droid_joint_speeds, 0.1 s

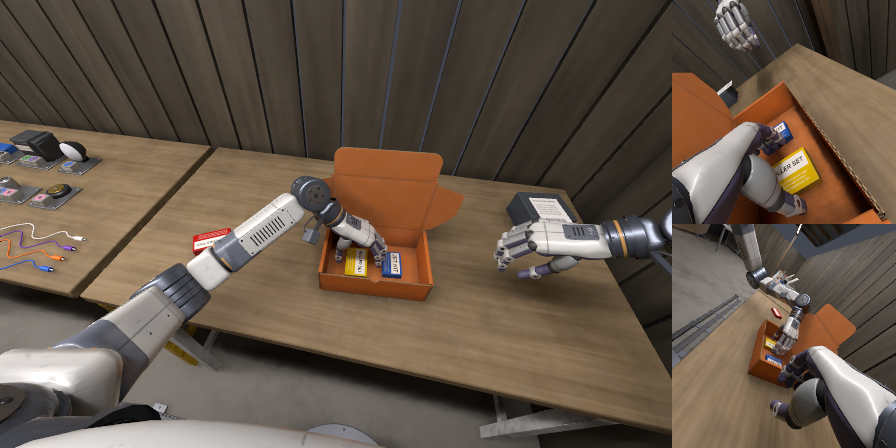R joints 32 73 -31 107 120 -65 -60, 454 -274 162, 5 26 -97, 20 95 26, 26, tips 15 26 124, 21 68 125, 4 68 125, -13 68 122, -28 70 109. L joints 42 22 -45 90 74 -78 -42, 510 22 36, -7 -6 -100, -5 100 -6, 83, tips 15 2 125, 21 -96 126, 4 -96 125, -12 -97 121, -27 -95 107. Torso joints 681. Base. Camera 128 14 591, 66 11 -74, 17 -99 0

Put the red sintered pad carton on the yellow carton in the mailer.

[0.01, -0.01, 0.00, 0.00, -0.01, -0.01, 0.01, 0.73, 0.000, 0.000, 0.000, 0.000, 0.000, 0.000, 0.000, 0.000, 0.000, 0.000, 0.000, 0.000, 0.000, 0.000, 0.000, 0.23, 0.07, 0.15, 0.41, 0.06, -0.26, 0.59, 0.13, 0.000, 0.000, 0.000, 0.000, 0.000, 0.000, 0.000, 0.000, 0.000, 0.000, 0.000, 0.000, 0.000, 0.000, 0.000, -0.001, 0.000, 0.000, 0.00]
